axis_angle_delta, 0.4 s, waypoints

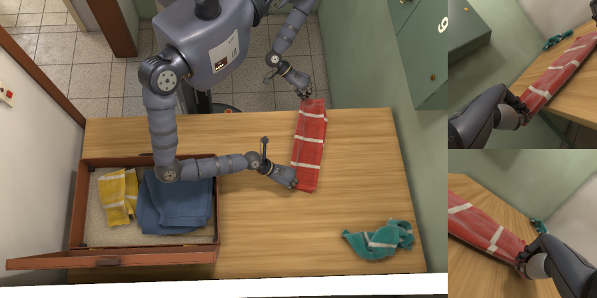R 525 -24 31, 30 18 -94, 80 48 34, 0, tips 16 39 125, 23 54 127, 1 51 126, -12 47 121, -28 49 109. L 305 294 33, 43 10 -90, -88 -20 -44, 0, tips 15 -39 125, 22 -53 126, 4 -52 126, -12 -47 122, -28 -49 109. Base. Camera 638 -463 1402, -27 23 -94, 68 73 -2

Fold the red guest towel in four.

right position: 0.4 -0.8 0.0; thumb: 0.6 4.7 -2.9; index: -0.5 -3.0 -1.5; middle: 0.4 -1.4 -0.8; ring: 0.0 0.0 0.0; little: 0.0 0.0 0.0
left position: -0.2 -1.0 0.0; rotation: -0.07 -0.99 -0.09 1.0; thumb: 0.7 -4.8 -3.0; index: -0.4 3.0 -1.5; middle: 0.1 1.3 -0.8; ring: 0.0 -0.1 0.0; little: 0.0 0.0 0.0
base: 0.0 0.0 0.0
